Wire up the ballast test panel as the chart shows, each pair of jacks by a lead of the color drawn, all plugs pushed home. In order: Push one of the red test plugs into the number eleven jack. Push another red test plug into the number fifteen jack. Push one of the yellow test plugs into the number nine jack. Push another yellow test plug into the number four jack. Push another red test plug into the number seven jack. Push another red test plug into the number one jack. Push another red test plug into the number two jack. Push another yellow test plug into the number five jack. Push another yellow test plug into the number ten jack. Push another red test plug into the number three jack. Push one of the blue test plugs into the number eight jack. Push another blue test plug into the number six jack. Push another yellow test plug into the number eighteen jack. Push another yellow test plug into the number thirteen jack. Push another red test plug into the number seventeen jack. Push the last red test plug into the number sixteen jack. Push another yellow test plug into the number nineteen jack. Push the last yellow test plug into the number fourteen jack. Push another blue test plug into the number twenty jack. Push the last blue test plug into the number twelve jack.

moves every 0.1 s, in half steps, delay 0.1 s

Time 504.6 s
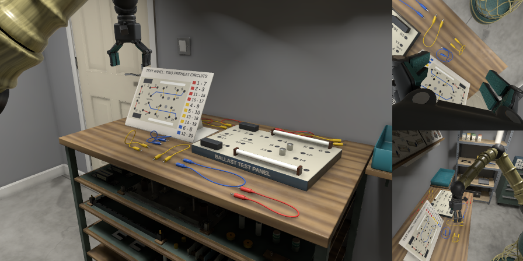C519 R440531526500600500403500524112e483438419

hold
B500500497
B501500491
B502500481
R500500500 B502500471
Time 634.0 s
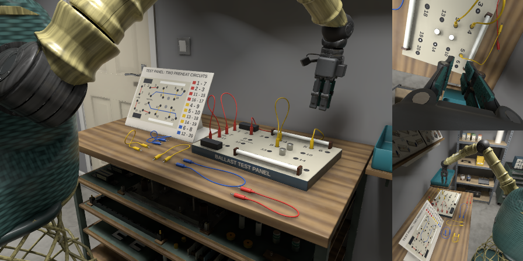C519 R601557487493600505556499583026e518437427

R496474564494424484500
R492480567497426483500
R491484568498426482500e495500508
R489490567500426481500
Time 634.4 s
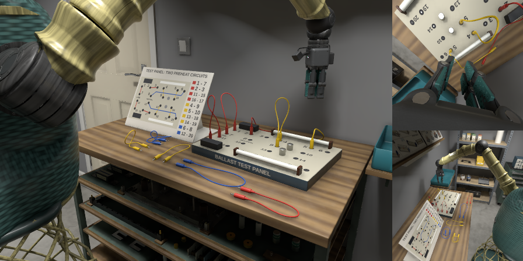C519 R600552501504600500502500600026e516437433

R488494566505426482500
R486500565508426484500
R485504562510426485500
R485512559512424486500
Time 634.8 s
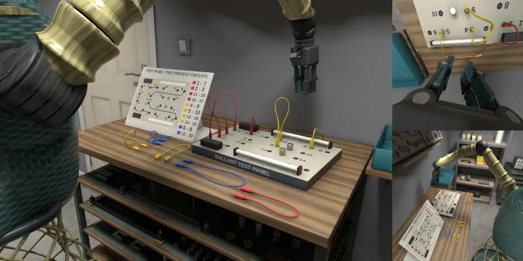C519 R597551516515598509448500585026e517438432

R484518557513424487500
R484524554515426491500
R484528549517426492500e573562440
R486532543518426495500
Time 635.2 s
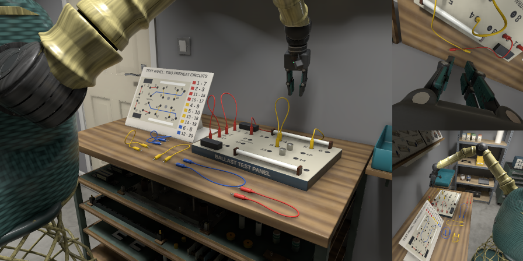C519 R594556528513595527410500543026e525444424

R486536539520426499500
R487540537521424502500
R490542534519424503500
R490544529518426505500
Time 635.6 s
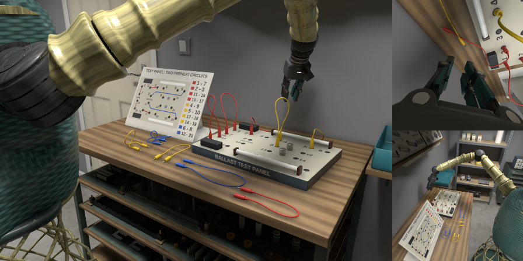C519 R591563537495591542401500487026e542464413

R490544529519426508500
R491546525517426511500
R492550519516428513500
R495548511511438512500
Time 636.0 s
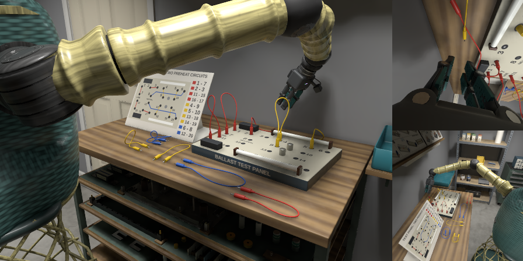C519 R589573543466584541423500436026e551489416

R496542502510450511500
R496532499506464509500
R497524498504478505500
R497512501501490503500
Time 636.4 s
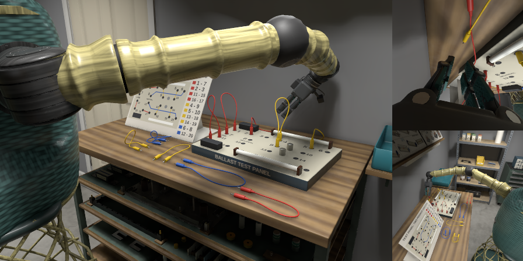C519 R589580543448579532447500415026e551507429

hold
hold
hold
hold
R494516501498504496500
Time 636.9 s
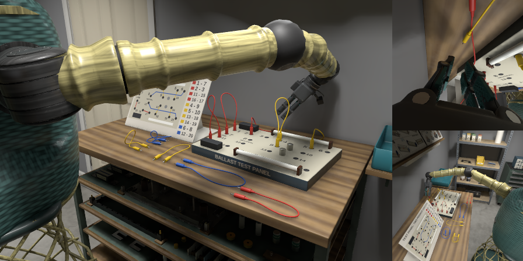C519 R589582543446579530451500413026e550509432

R488532504497508493500
R484546506496512492500
R484554506496514492500e505504484
R487556506496512492500e505512489
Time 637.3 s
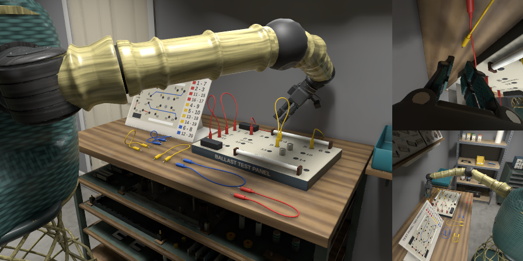C519 R587588544451581531446500416026e551508430

R492548502497508493500
R496538499
R497528501
R497520501
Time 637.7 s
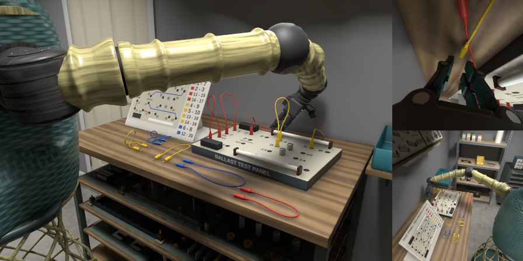C519 R585599545456584532441500419026e551511429

R500514500
R502506497
R506502494
R513502492
